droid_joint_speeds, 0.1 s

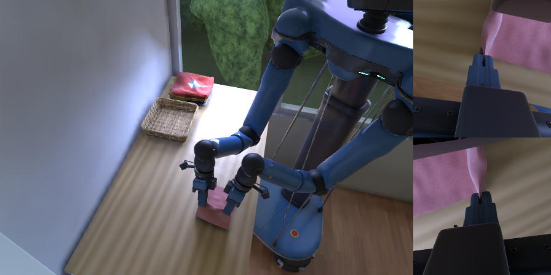R joints -5 19 106 15 -107 -105, 572 -116 91, 27 27 -92, 84 40 36, 3. L joints -34 20 107 -13 -106 -39, 530 -26 106, 40 0 -92, -84 -40 -37, 2. Torso joints 595. Base. Camera 918 253 1036, -46 -48 -75, -74 67 3

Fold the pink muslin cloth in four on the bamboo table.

[0.10, -0.27, 0.37, 0.05, -0.03, -0.06, 1.00, -0.24, -0.15, 0.18, -0.14, -0.04, 0.17, 1.00, 0.000, 0.000, 0.000, 0.00]
